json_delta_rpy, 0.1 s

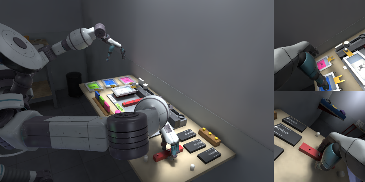R 726 -400 884, 1 0 -100, -4 -100 0, 44, tips 22 26 153, 29 90 155, 6 90 154. L 823 433 1124, 1 0 -100, -100 0 -1, 119, tips 22 14 152, 30 -130 154, 6 -130 154. Base. Camera 189 -933 1616, 47 75 -46, 86 -51 4

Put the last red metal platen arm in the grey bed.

{"right": {"grip": 0.30, "thumb": {"thumb_x": 0.0, "thumb_y": 2.0, "thumb_z": 0.0}, "index": {"index_x": 0.0, "index_y": -1.0, "index_z": 0.0}, "middle": {"middle_x": 0.0, "middle_y": -2.0, "middle_z": 0.0}}}
